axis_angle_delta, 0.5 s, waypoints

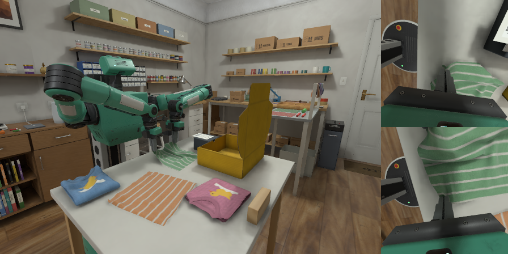R 388 -9 55, 1 11 -99, 100 1 1, 2. L 383 152 55, -1 -6 -100, 100 0 -1, 2. Base. Camera 1094 -590 401, -60 76 -25, 78 62 0

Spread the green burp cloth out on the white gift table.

right position: 3.5 -1.9 8.3; rotation: -1.00 0.08 -0.03 2.2; gripper: 0.1
left position: 3.8 1.2 8.1; rotation: 1.00 0.07 -0.02 1.0; gripper: 0.1
base: 0.0 0.0 0.0
